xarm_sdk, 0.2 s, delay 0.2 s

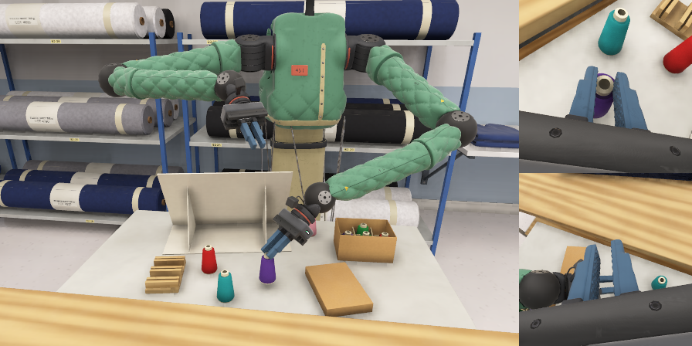R 775 -225 409, 74 35 -58, 43 -90 -1, 14. L 804 -194 112, 39 -71 -59, -88 -48 0, 18. Base. Camera 1626 -236 653, -93 2 -36, 2 100 0
right.set_servo_cartesian([774.8, -225.1, 409.2, -179.5, -54.8, 25.1])
right.set_gripper_position(106)
left.set_servo_cartesian([804.2, -194.3, 111.5, 179.7, -53.6, -60.9])
left.set_gripper_position(140)
base.move(0.0, 0.0, 0.0)

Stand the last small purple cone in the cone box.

right.set_servo_cartesian([774.2, -225.5, 409.7, -179.5, -54.8, 25.1])
left.set_servo_cartesian([786.9, -173.5, 195.3, 179.7, -53.4, -57.4])
left.set_gripper_position(0)
base.move(-0.1, 0.0, 0.0)
